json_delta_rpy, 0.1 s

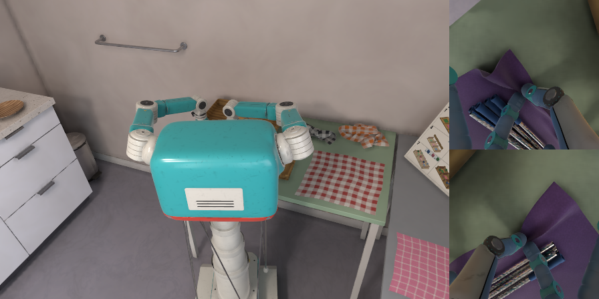R 487 -12 13, 1 0 -100, -97 22 -1, 0, tips 0 -6 124, 96 0 108, 0 7 124, -96 0 108. L 549 154 13, 0 -1 -100, 99 -12 1, 0, tips 0 6 124, 96 0 109, 0 -7 124, -92 0 112. Base. Camera -897 -175 1095, 77 12 -62, 9 -99 -9

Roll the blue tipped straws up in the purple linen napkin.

{"right": {"thumb": {"thumb_x": 0.0, "thumb_y": 2.7, "thumb_z": -1.7}, "middle": {"middle_x": 0.0, "middle_y": -4.7, "middle_z": -1.7}}, "left": {"thumb": {"thumb_x": 0.0, "thumb_y": 1.6, "thumb_z": 0.3}, "middle": {"middle_x": 0.0, "middle_y": 1.6, "middle_z": 1.0}}}
